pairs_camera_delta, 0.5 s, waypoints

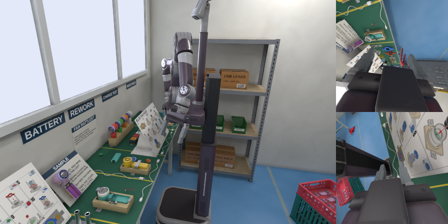R -3 44 1637, -4 89 -45, -92 14 37, 37. L 15 115 904, -33 94 5, 79 31 -53, 94. Base. Camera 744, 2 -94 -33

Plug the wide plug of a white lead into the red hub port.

R: position x=+40 y=+78 z=+104 rotation rx=+3.5 ry=-11.1 rz=+12.5 | L: position x=+1 y=-1 z=+0 rotation rx=-0.1 ry=+0.0 rz=+0.0 | base forward=+0 left=+0 turn_left=+0.0
